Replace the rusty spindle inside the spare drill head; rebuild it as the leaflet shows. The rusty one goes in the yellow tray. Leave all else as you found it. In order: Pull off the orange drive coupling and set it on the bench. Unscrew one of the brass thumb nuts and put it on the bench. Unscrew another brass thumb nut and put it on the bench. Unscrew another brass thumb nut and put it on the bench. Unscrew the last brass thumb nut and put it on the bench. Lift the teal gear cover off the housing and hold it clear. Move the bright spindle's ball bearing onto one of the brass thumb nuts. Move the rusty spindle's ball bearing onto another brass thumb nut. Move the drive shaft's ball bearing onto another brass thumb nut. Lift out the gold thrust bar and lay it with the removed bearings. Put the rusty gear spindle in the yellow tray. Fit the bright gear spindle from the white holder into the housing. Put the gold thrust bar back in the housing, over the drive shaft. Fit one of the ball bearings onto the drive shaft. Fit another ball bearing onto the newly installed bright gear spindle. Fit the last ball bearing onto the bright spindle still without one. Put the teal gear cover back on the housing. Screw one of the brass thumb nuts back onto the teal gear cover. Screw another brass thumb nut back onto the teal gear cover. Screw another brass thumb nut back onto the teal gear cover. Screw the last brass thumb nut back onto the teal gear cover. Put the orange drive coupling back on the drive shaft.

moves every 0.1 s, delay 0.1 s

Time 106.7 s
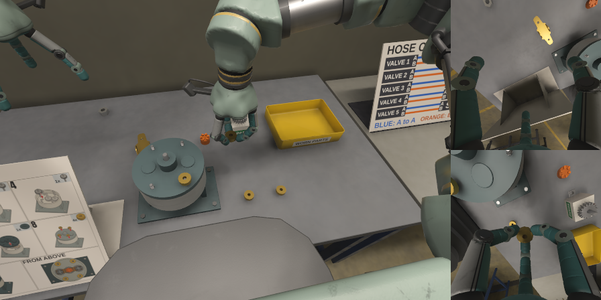C552 R505606339499600500580500559021t500480646i516508645m485507645e574531333 L403572351500600500598500518142t500582647i571459647m429459647e380520284

R521567499500564500500
R514568499500558500500
R509566499500548500500
R505558499500532500500
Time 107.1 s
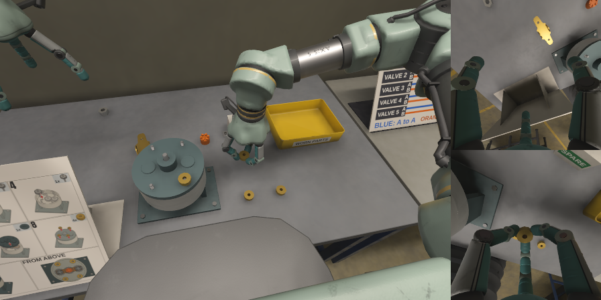C552 R512627339500600500600500495021t500480646i516508645m485507645e579549334 L403572351500600500598500518142t500582647i571459647m429459647e381520284

R503547499
R502533499
R501521499
R501511499
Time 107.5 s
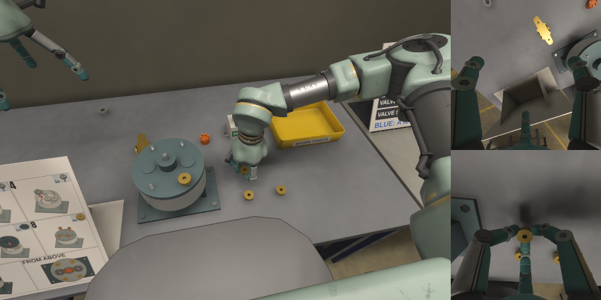C552 R513643339500600500597500475021t500480646i516508645m485507645e578558335 L403572351500600500598500518142t500582647i571459647m429459647e381520284

hold
hold
Rt501517491i484486489m512488492
hold
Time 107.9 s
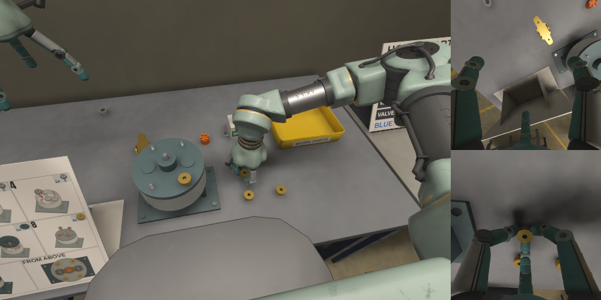C552 R513645339500600500597500475021t500480646i516508645m485507645e578559335 L403572351500600500598500518142t500582647i571459647m429459647e381520284

hold
Rt500509496i491493495m506494497
R500499499t500500501i499500500m501500500
Rt500499500i501501500m499501500
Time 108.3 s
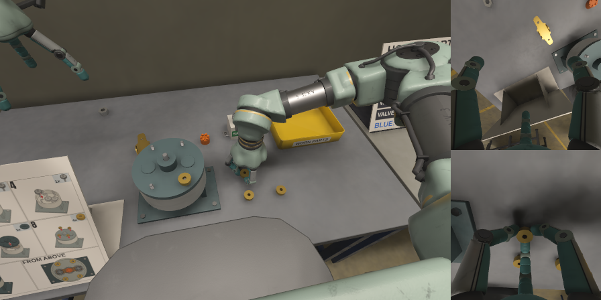C552 R513645339500600500597500475022t500479646i516509646m485508646e578559335 L403572351500600500598500518142t500582647i571459647m429459647e381520284

Rt500498500i502501500m498501500
Rt500497500i503501500m497501500
Rt500497500
Rt500499500
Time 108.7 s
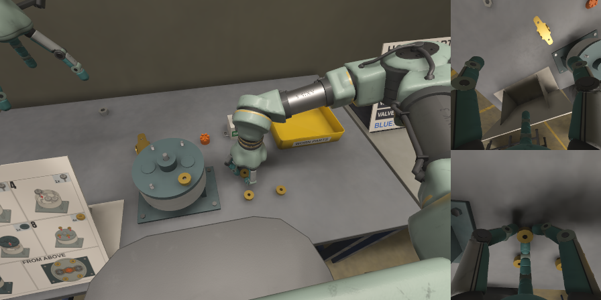C552 R513645339500600500597500475029t500475646i520510646m482509646e578559335 L403572351500600500598500518142t500582647i571459647m429459647e381520284

Ri502502500m496503500
Rt500499500i502502500
Ri502502500m497503500
hold
R500497499
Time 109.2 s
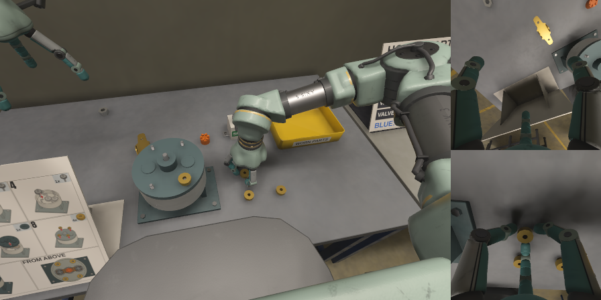C552 R513645339500600500597500475035t500474646i522512646m478512646e578559335 L403572351500600500598500518142t500582647i571459647m429459647e381520284

R500490499
R501479499i501501501
R500462498500507500500
R499445498500519500500
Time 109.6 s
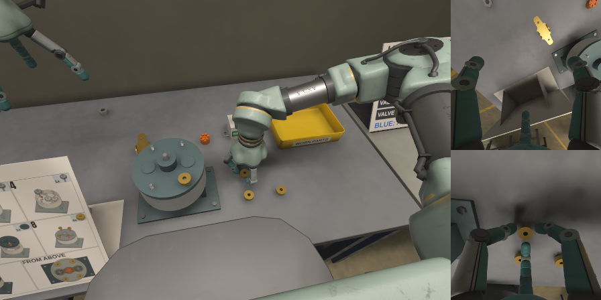C552 R513640339500600500596500474036t500474646i523513647m478513646e579556335 L403572351500600500598500518142t500582647i571459647m429459647e381520284

R496431496500535500500
R493423493500550500500
R487421488500560500500
R479422483500565500500
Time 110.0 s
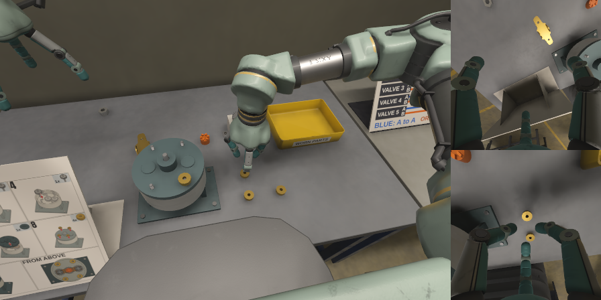C552 R510617338500600501574501433036t500474646i523513647m478513646e580545334 L403572351500600500598500518142t500582647i571459647m429459647e381520284

R468430476499567500500
R458441468499567500500
R448457462499567500500
R442473457500566500500
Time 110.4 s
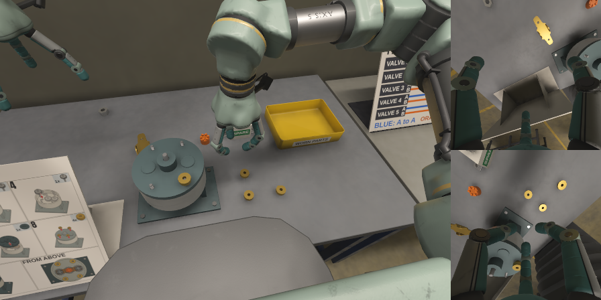C552 R498597329500600500510500400036t500474646i523513647m478513646e568537335 L403572351500600500598500518142t500582647i571459647m429459647e381520284

R440490456500566500500
R442506458500567501500
R453519465500564501500
R470528477500557501500
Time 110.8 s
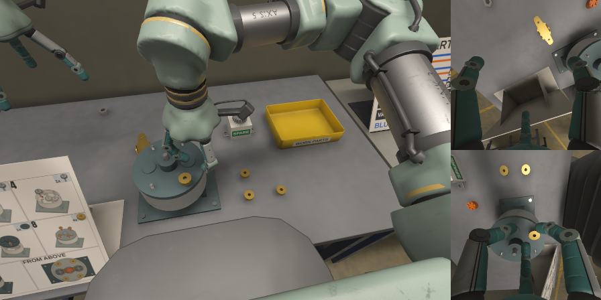C552 R480597316500600501441501419036t500474646i523513647m478513646e546542338 L403572351500600500598500518142t500582647i571459647m429459647e381520284

R486529488499544501500
R497525495500527501500
R501517498
hold
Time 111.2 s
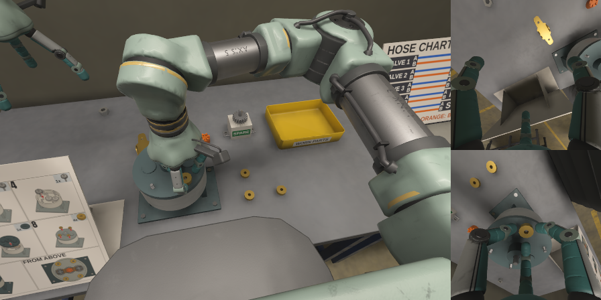C552 R476605313500600500415500447036t500474646i523513647m478513646e541551339 L403572351500600500598500518142t500582647i571459647m429459647e381520284

R501503499
hold
hold
hold
